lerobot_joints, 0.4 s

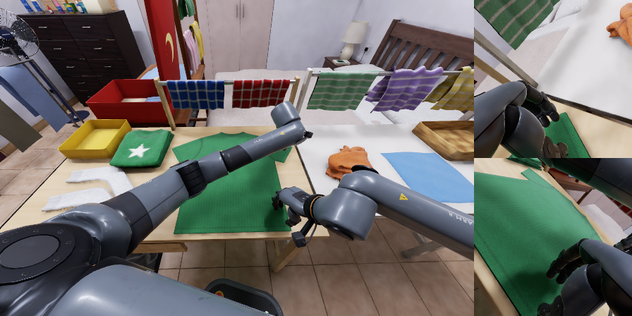R joints 38 70 -46 139 -127 63 -141, 370 -63 825, -1 0 -100, 80 60 -1, 38, tips 17 21 123, 26 74 124, 6 77 124, -15 76 121. L joints 56 12 -45 72 26 -72 39, 690 -54 828, 0 1 -100, -96 29 0, 33, tips 17 -24 123, 26 -72 124, 6 -75 124, -15 -75 121. Torso joints 551. Base. Head 15 47. Camera 127 20 1305, 66 18 -73, 26 -97 0
{"right_j1.pos": 37.5, "right_j2.pos": 70.4, "right_j3.pos": -45.8, "right_j4.pos": 138.7, "right_j5.pos": -127.0, "right_j6.pos": 63.5, "right_j7.pos": -140.7, "right_grip.pos": 39, "right_thumb_x.pos": 16.9, "right_thumb_y.pos": 20.9, "right_thumb_z.pos": 123.1, "right_index_x.pos": 26.0, "right_index_y.pos": 73.6, "right_index_z.pos": 124.4, "right_middle_x.pos": 5.6, "right_middle_y.pos": 76.9, "right_middle_z.pos": 124.4, "right_ring_x.pos": -15.2, "right_ring_y.pos": 75.7, "right_ring_z.pos": 121.1, "left_j1.pos": 56.1, "left_j2.pos": 11.6, "left_j3.pos": -45.2, "left_j4.pos": 72.1, "left_j5.pos": 25.7, "left_j6.pos": -72.0, "left_j7.pos": 38.7, "left_grip.pos": 34, "left_thumb_x.pos": 17.2, "left_thumb_y.pos": -24.0, "left_thumb_z.pos": 122.9, "left_index_x.pos": 25.8, "left_index_y.pos": -72.1, "left_index_z.pos": 124.1, "left_middle_x.pos": 5.6, "left_middle_y.pos": -74.9, "left_middle_z.pos": 124.4, "left_ring_x.pos": -15.1, "left_ring_y.pos": -75.4, "left_ring_z.pos": 121.0, "t1.pos": 550.6, "forward.pos": 0.0, "left.pos": 0.0, "turn_left.pos": 0.0, "pan.pos": 15.0, "tilt.pos": 47.0}

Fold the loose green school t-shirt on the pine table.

{"right_j1.pos": 37.4, "right_j2.pos": 70.3, "right_j3.pos": -46.0, "right_j4.pos": 138.5, "right_j5.pos": -127.3, "right_j6.pos": 63.3, "right_j7.pos": -140.7, "right_grip.pos": 42, "right_thumb_x.pos": 17.0, "right_thumb_y.pos": 18.6, "right_thumb_z.pos": 122.9, "right_index_x.pos": 25.9, "right_index_y.pos": 75.2, "right_index_z.pos": 124.2, "right_middle_x.pos": 5.6, "right_middle_y.pos": 75.1, "right_middle_z.pos": 124.3, "right_ring_x.pos": -15.5, "right_ring_y.pos": 75.7, "right_ring_z.pos": 121.0, "left_j1.pos": 55.7, "left_j2.pos": 11.6, "left_j3.pos": -45.3, "left_j4.pos": 72.2, "left_j5.pos": 25.4, "left_j6.pos": -71.8, "left_j7.pos": 38.8, "left_grip.pos": 41, "left_thumb_x.pos": 16.7, "left_thumb_y.pos": -18.1, "left_thumb_z.pos": 122.9, "left_index_x.pos": 25.8, "left_index_y.pos": -75.3, "left_index_z.pos": 124.4, "left_middle_x.pos": 5.6, "left_middle_y.pos": -75.5, "left_middle_z.pos": 124.6, "left_ring_x.pos": -15.5, "left_ring_y.pos": -75.8, "left_ring_z.pos": 120.9, "t1.pos": 550.6, "forward.pos": 0.1, "left.pos": 0.0, "turn_left.pos": 0.0, "pan.pos": 15.0, "tilt.pos": 47.0}
